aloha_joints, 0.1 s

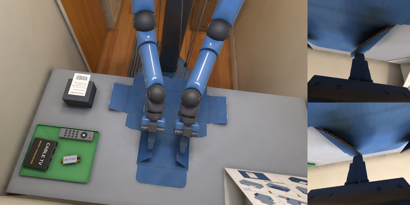R joints -17 27 56 -21 -35 28, 740 -67 56, 78 1 -62, -1 100 1, 0. L joints -17 27 56 -22 -36 29, 740 69 54, 78 0 -63, 0 100 0, 0. Torso joints 756. Base. Camera 923 -73 896, -41 0 -91, -11 99 5
[-0.291, 0.480, 0.976, -0.389, -0.624, 0.511, 0.00, -0.289, 0.479, 0.980, -0.374, -0.619, 0.495, 0.00, 0.756, 0.000, 0.000, 0.000]

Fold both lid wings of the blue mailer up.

[-0.295, 0.508, 0.855, -0.445, -0.556, 0.576, 0.00, -0.294, 0.504, 0.862, -0.430, -0.551, 0.559, 0.00, 0.756, 0.000, 0.000, 0.000]
